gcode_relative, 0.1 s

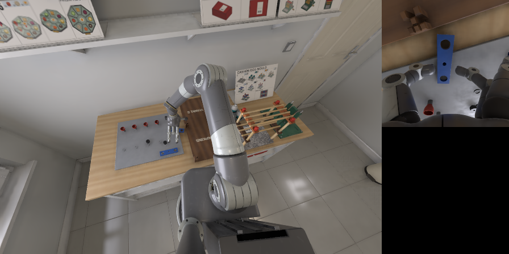R 572 230 37, -3 0 -100, -98 17 3, 43, tips 0 -34 158, 30 125 157, 0 32 160, -30 125 157. Base. Head -5 57. Camera 10 151 923, 54 -4 -84, -8 -100 0

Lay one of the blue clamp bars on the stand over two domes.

G91 G1 X0.2 Y0.3 Z-7.1
